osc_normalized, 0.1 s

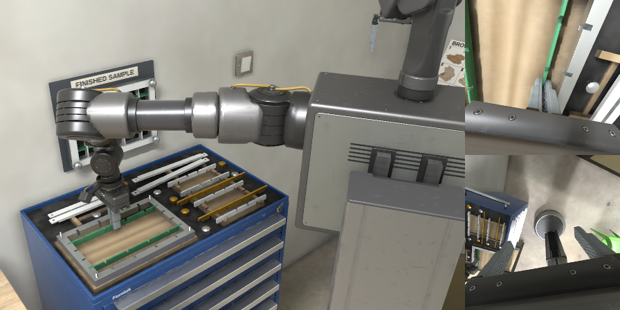R 489 13 497, 0 0 -100, 0 -100 0, 110. L 155 692 24, -1 -1 -100, 55 84 -1, 4. Base. Camera -797 114 850, 85 22 -49, 26 -96 3

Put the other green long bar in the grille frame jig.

[0.000, 0.000, 0.000, 0.000, 0.000, 0.000, -1.00, 0.000, 0.000, 0.000, 0.000, 0.000, 0.000, 0.99, 0.000, 0.000, 0.000]
